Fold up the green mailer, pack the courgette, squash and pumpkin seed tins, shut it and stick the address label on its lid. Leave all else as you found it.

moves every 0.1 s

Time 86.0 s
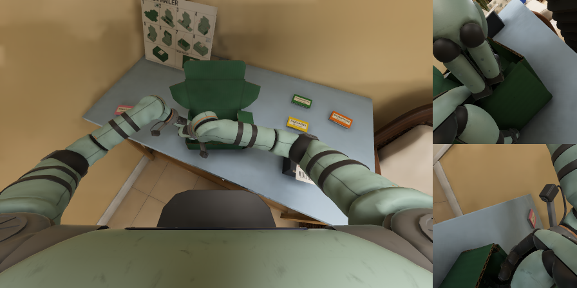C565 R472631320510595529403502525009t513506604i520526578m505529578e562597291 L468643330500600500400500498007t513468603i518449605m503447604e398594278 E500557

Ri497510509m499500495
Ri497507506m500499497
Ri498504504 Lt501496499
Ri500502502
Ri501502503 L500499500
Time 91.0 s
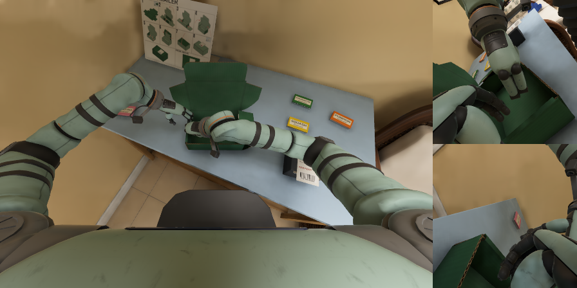C565 R480623319498595532404489526010t513506604i518528580m505528574e574597287 L464618329507600499401507488046t513490604i518431605m503431605e388582276 E500557

R535483499496509498500i499498495 L482490498498485489500
R535487499494514498500i499499498 L482492499498485490500
R534490498493517499500 L483493499498485490500e488506474
R534492498493517500500 L482493498498484489500
R534493498494517499500 L482493497498485490500
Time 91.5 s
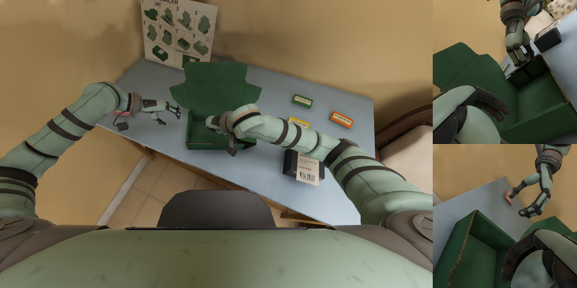C565 R499617319506597522414494550009t513506604i516526576m505528574e587595285 L455613329528596501412526460046t512490604i518431605m503431605e379583262 E500557

R534493498493518499500 L482492497498485490500
R534494498493518500500 L483492497498485490500
R536495498495518501500 L482492498498485490500
R537496498498518502500 L486493498499487491500
R537497497499518503500 L493496498
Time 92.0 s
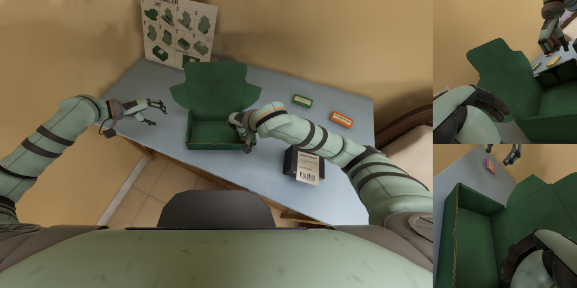C565 R518614318508599510435498576009t513506604i516526576m505528574e598593278 L445609328544589508433539437046t512490604i518431605m503431605e375583248 E500557

R538498497500518503500 L499499499500498499500
R538499497500518503500
R537500497500518504500
R537500497500518504500
R538500497500518504500
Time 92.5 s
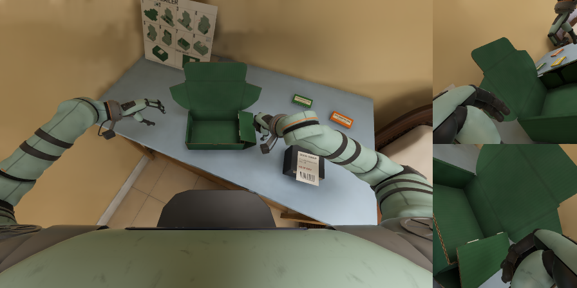C565 R538614316503600507465495594009t513506604i516526576m505528574e612591264 L445609328545589509434539436046t512490604i518431605m503431605e374583247 E500557

R537499497501518503500
R531499497501515503500
R516500498500508501500
R504500499
hold
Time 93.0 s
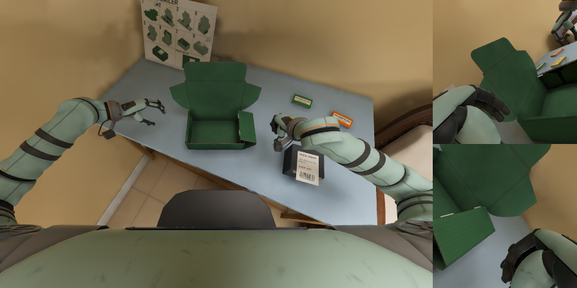C565 R550614316500600507486493599009t513506604i516526576m505528574e618588255 L445609328545589509434539436046t512490604i518431605m503431605e374583247 E500557

R500499499500500500500
hold
hold
hold
hold
L501499499
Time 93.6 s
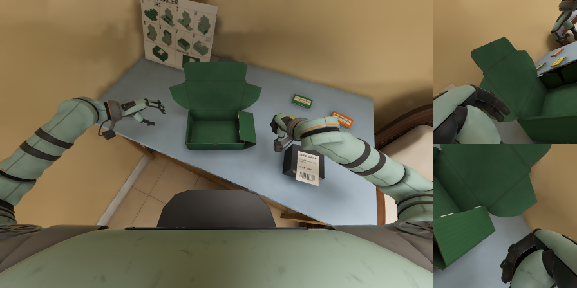C565 R550614316500600507486493599009t513506604i516526576m505528574e618588255 L445609328545589509434539436046t512490604i518431605m503431605e374583247 E500557

L502499499
hold
hold
R499499502502493502500t500506501i501506510m500505510 L507500499501506504500
R498499504503485504500t500504500i502537529m499539530 L514502500501511508500
